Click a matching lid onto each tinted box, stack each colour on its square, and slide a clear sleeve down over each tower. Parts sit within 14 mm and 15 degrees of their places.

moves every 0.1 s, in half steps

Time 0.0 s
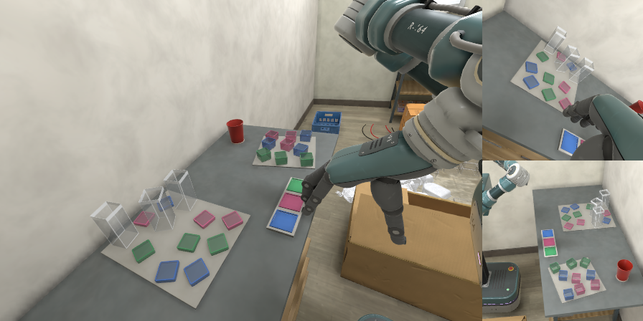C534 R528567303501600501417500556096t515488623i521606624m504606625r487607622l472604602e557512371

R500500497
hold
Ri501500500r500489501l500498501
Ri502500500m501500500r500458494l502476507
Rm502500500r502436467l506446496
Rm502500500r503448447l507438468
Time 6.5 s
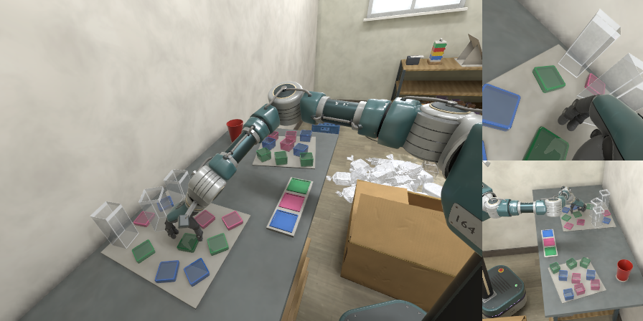C534 R440635355499600497404500527070t515504624i524589626m506590625r490540567l478539560e524559402

R504496495
hold
hold
hold
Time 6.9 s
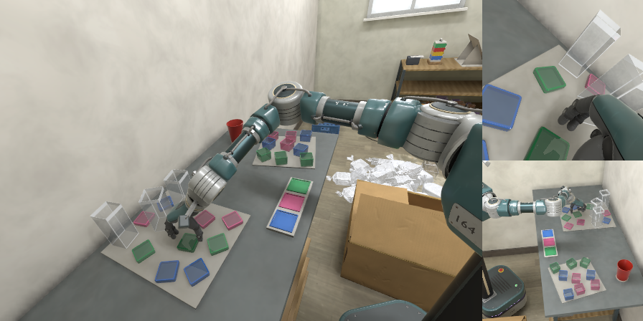C534 R440635354499600497404500527070t515504624i524589626m506590625r490540567l478539560e524559402

R500514497498500501500
R499530496498498501500
R502538496
R503530498
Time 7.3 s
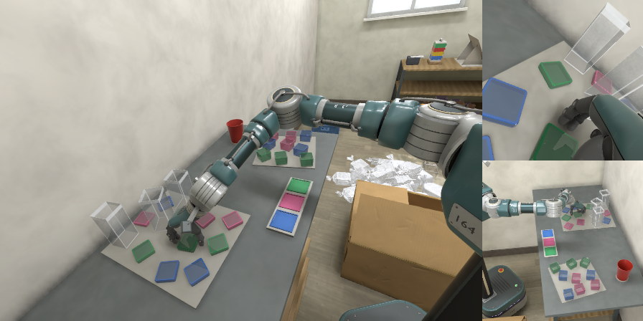C534 R440641354499600496404500526070t515504624i524589626m506590625r490540567l478539560e523561402

R502516499
R503508498
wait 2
R504500499m501501501
R504494499
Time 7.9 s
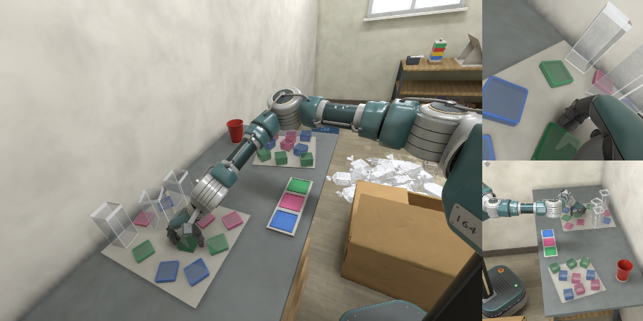C534 R439641354498600496404499526070t515504624i524589626m506589625r490540567l478539560e523562402

hold
R503494498
hold
hold
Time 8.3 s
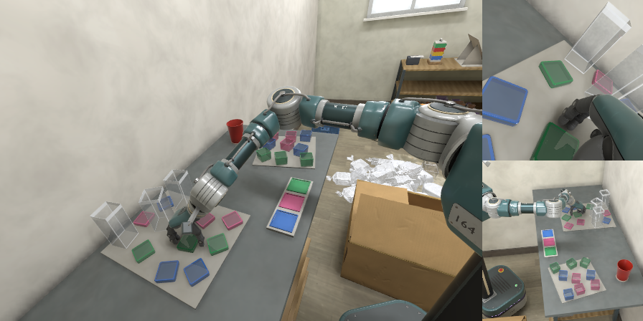C534 R440640354499600496404500526071t515504624i524589626m507590626r490540567l478539560e523562402

hold
hold
R503498500
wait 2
R502500499
hold
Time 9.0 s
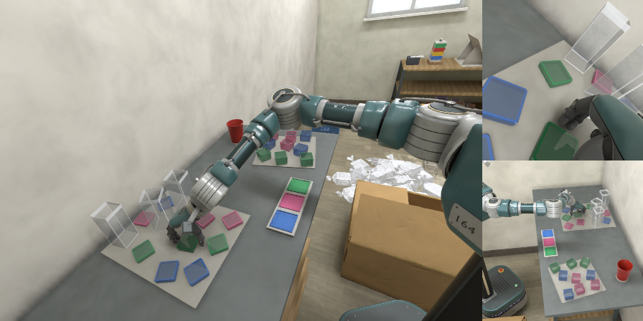C534 R440640354499600496404500526071t515504624i524589626m507590626r490540567l478539560e524562402

hold
R502498499t500506500i500496500m499495500
hold
Ri500496500m500495500
Rt500505500i500496500m500495500
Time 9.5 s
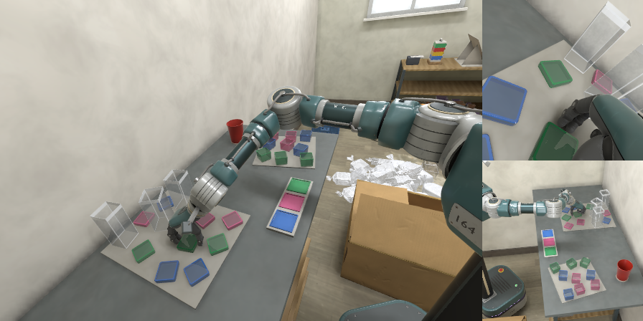C534 R440640354499600496404500526061t515509624i524586626m506586626r490540567l478539560e524562402

Rt500505500i500496500m500495500
Ri500496500m500494500
Rt500504500i500495500m500494500
Rt500499500i500495500m500500499
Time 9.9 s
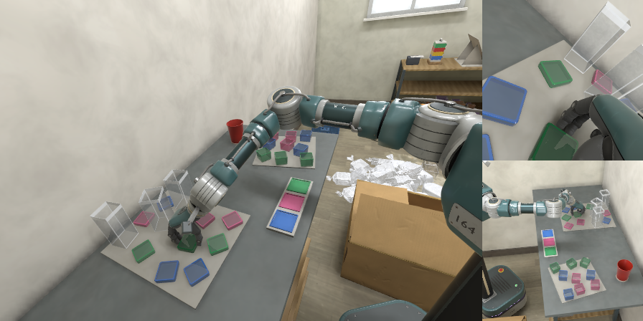C534 R440640354499600496404500526053t515512624i524581626m506580626r490540567l478539560e524562402

Ri500499500
Rt501517498i499494499m500491498r500500498l501500498
Rt502535493i499486498m500483496r500500497
Rt504546485i498478495m499477493l501500497
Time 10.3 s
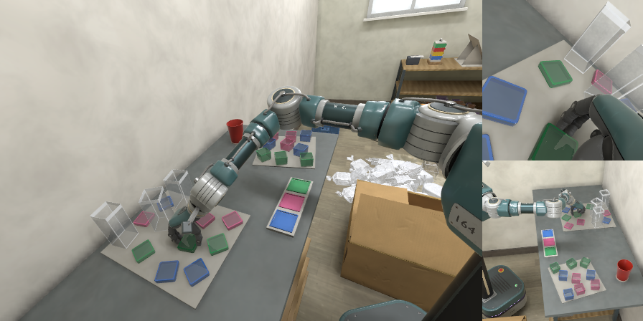C534 R440640354499600496404500526050t516514624i523579625m506579625r490540565l479539559e524562402

R507486507500498500500r500500497
R516466523500496500500t504545484i498476494m499475492r500500497l501500497
R532450551498492501500r500500497e546478551
R551448582497484500500i499476495r500500497l500500498e579478576
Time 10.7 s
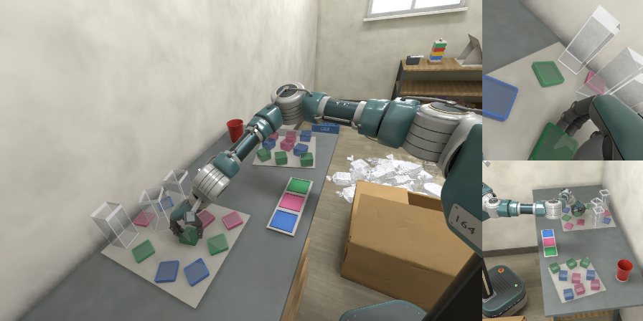C534 R442635359499600496403500523049t516515625i523579625m506579625r490540562l479540555e528559407

R566456606496480498500r500500497l500500498e602490587
R571468617496478498500e614502584
R570474619496476498500r500501497l500501498
R570480619498476497500
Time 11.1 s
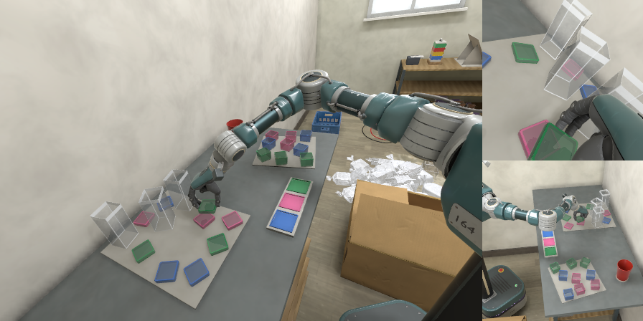C534 R456628382501600493400502509049t516515625i524579625m506579625r490540559l479540553e551559424

R572484621498476497500
R573488620498476497500r499501499l500501499
R574490621498476497500
R573492620498476497500
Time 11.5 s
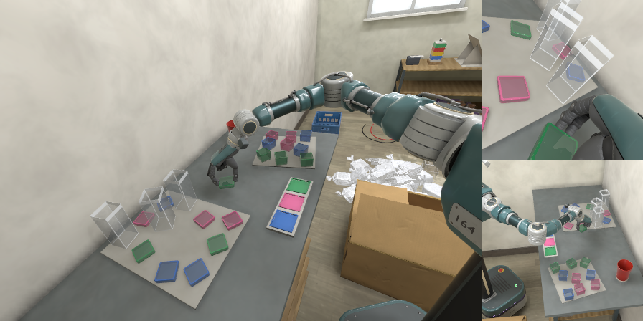C534 R470625407505599491400504492049t516515625i524579625m506579625r490541557l478541552e572564433

R572494621498476497500m499476492r500501499l500501499
R572496621498476497500
R572496621499476496500
R572498618499476496500
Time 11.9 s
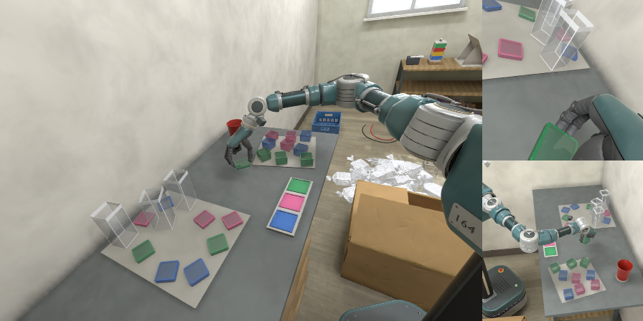C534 R484624433509599490403507476049t516515625i524579625m506579625r490542556l478542551e584567434

R571500617499476496500
R569502613499476496500
R560504597500480497500
R545506573500484497500
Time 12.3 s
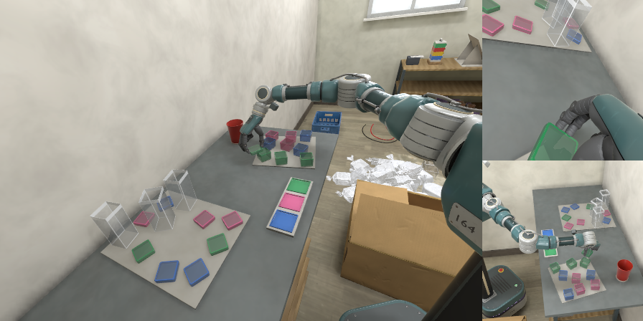C534 R498625456513599490408509461049t516515625i524579625m506579625r490542556l478542551e584567434

R529504543500490497500
R512500516
hold
hold
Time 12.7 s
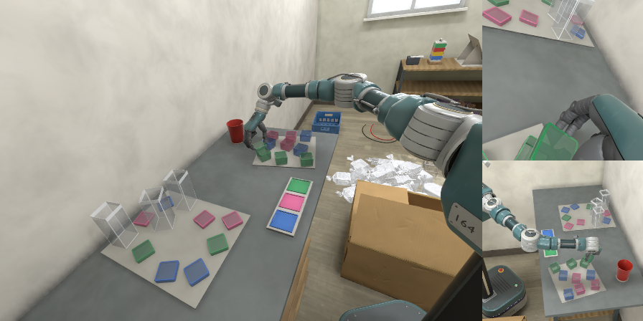C534 R501625462515598490410510457049t516515625i524579625m506579625r490542556l478542551e582567434

hold
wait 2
R504498495
hold
hold
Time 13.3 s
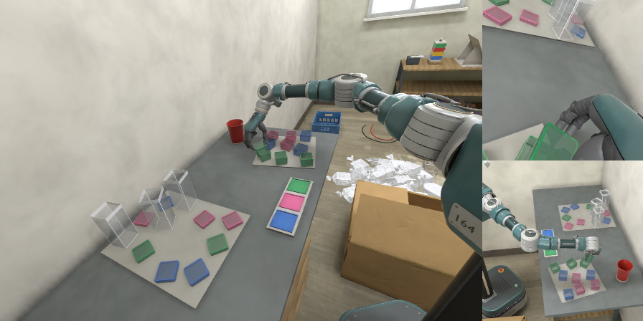C534 R501625462515598491410510457049t516515625i524579625m506579625r490542556l478542551e582567434

hold
R511506495502498499500
R519516492503496498500
R523518491
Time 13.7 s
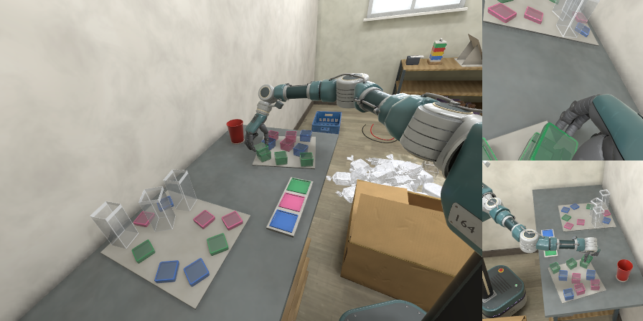C534 R503628461516598492411511456049t516515625i524579625m506579625r490542556l478542551e584567434

R523514491e514514500
R520508490
R516504491500500503500
R513506493504500512500
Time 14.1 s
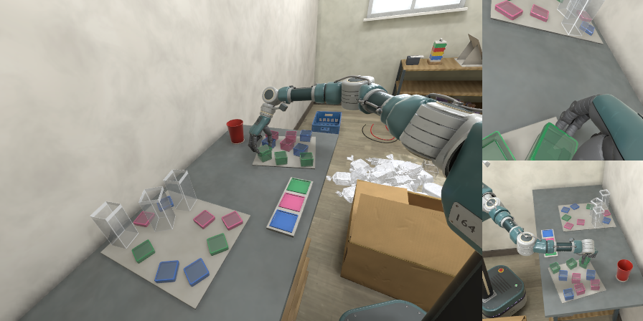C534 R506630460515599492411510456049t516515625i524579625m506579625r490542556l478542551e588570434

R509510496508500521500
R508516497508500521500
R505522497505500514500
R500524497
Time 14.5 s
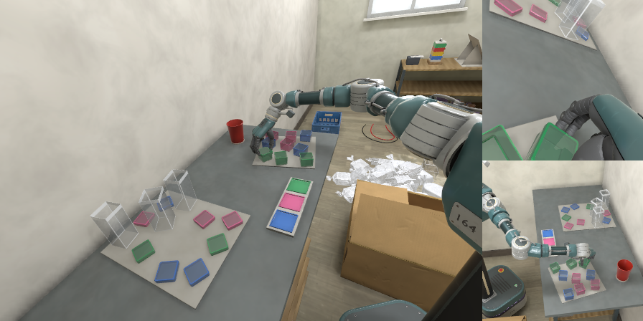C534 R507633460503600497410501456049t516514624i524579625m506578625r490542556l478542551e596573434

R502524499501500502500
R502526499
hold
hold
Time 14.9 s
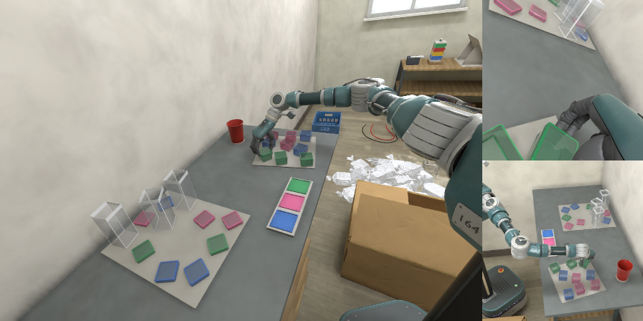C534 R507633460502600497410500456049t516514624i524578625m506578624r490542556l478542551e595573434

R503500500
R504476499
R502452499
R501432492
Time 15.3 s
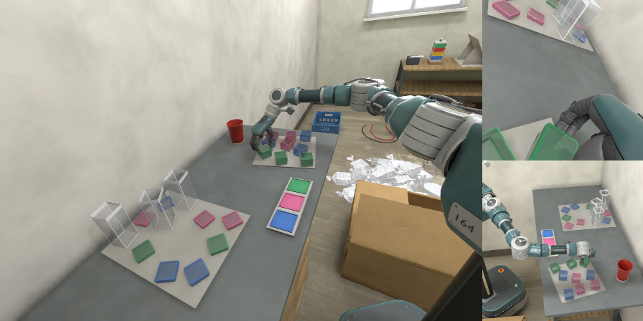C534 R507627460503600497410501456049t516514624i524578625m506578625r490542556l478542551e596573434

R508436480500496500500
R516450467500490500500
R525468435500478500500
R535482404500468500500e537518493
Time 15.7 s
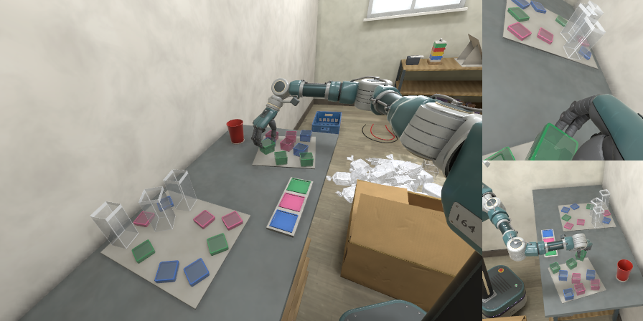C534 R510619451503600497415501447049t516514624i524578625m506578625r490542556l478542551e601573433

R542496384500460500500
R547508376500458500500
R549516372499458498500
R547522373499458498500e530512491
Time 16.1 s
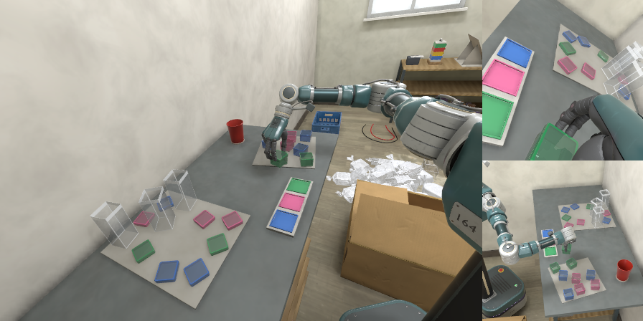C534 R520620426504600498434501425049t516514624i524578625m506578625r490542556l478542551e611576431

R545526377499458498500e526512491
R540530388500462500500e517512493
R531532412500470500500e512504496
R521528440497480500500
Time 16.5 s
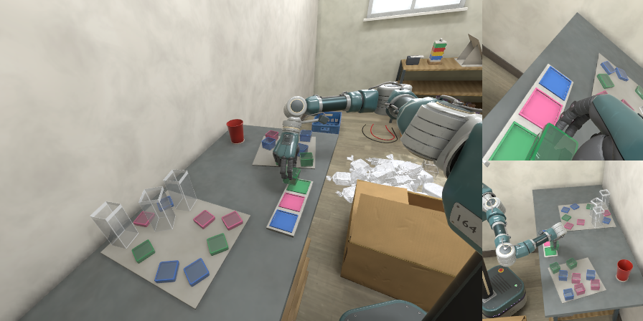C534 R528626406504600500454502411049t516514624i524578625m506578625r490542556l478542551e615578430

R512518469
hold
R500500497500500500500
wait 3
R499500498
